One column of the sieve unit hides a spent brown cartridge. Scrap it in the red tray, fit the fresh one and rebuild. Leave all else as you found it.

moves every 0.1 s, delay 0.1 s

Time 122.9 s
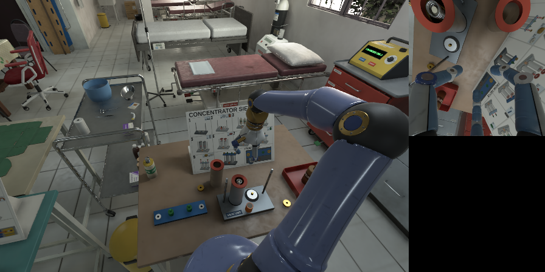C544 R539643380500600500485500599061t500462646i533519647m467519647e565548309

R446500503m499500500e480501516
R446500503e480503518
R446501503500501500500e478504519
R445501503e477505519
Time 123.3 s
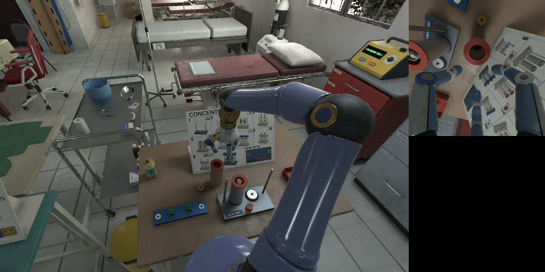C544 R516643381500600500486500599062t500461646i534519647m466519647e556550317

R445501503e475507519
R446501503e475508519
R446501503e473510519
R446501503i499500500m502499500e471511518
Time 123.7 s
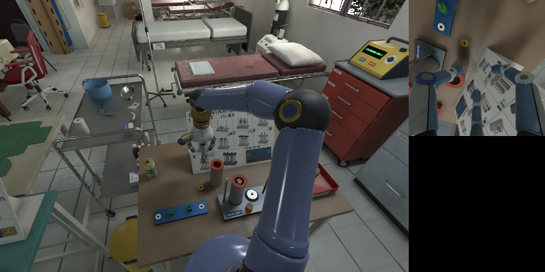C544 R493644382501600499486501599062t500461646i534519647m466519647e544553325

R445501503501500501500m501500500e469513517
R445501502e467514516
R446500503e465516515
R446500503e463517514
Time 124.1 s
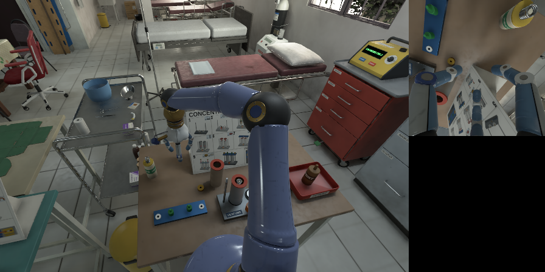C544 R469644383500600500486500599061t500461646i533519647m467519647e530560333

R446501503e461519512
R446502503e459522510
R449503503t500501501
R454505502
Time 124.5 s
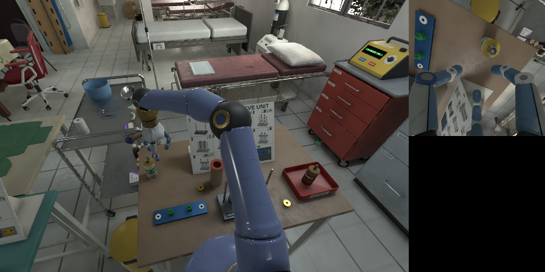C544 R447645384500600499486501599061t500461646i533519647m467519647e512569337

R470510501
R487515501
R497510501
hold
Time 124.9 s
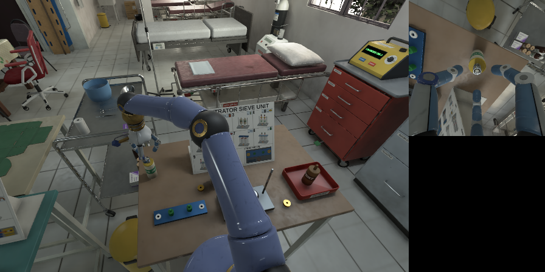C544 R438650384500600500486500599060t500462647i533519647m467519647e504575338

R500500500
hold
R501500500500501500500
hold
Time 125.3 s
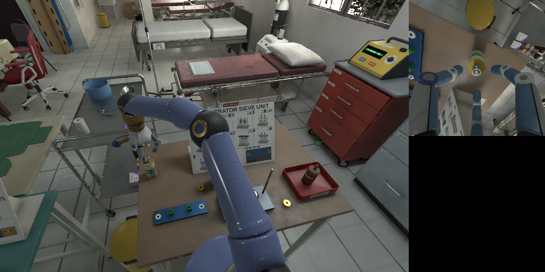C544 R438650384500600500487500599060t500462647i533519647m467519647e505575338

R500504500
R500513500
R500524500
R500533500
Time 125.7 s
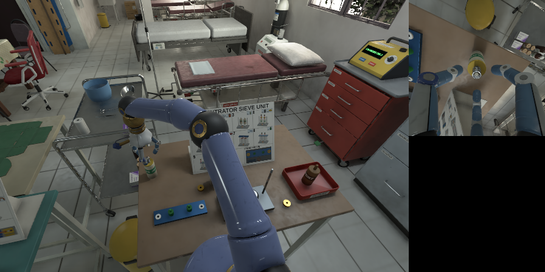C544 R438655384500600500487500599060t500462647i533519647m467519647e504576339

R500533500
R500526500e501512506
R501516500500499500500t500506500i495497500m505497500
R501507500500498500500i490494500m510494500
